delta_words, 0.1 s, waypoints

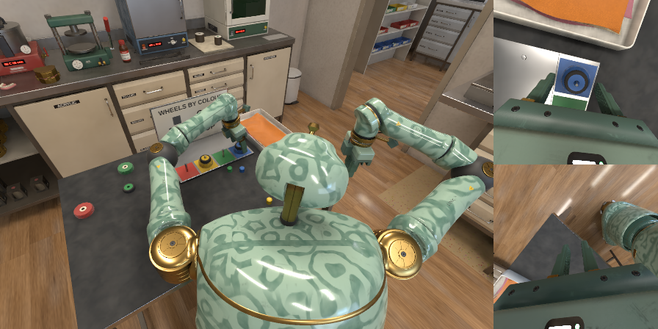R 345 562 578, 0 100 0, 2 0 -100, 22. L -19 646 808, 21 97 14, 55 0 -83, 76. Base. Camera 691, 1 68 73, 100 -2 0

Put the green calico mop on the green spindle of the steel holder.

R down 1 tipaway 0 L left 24 up 24 near 15 tipaway 0 B500500500
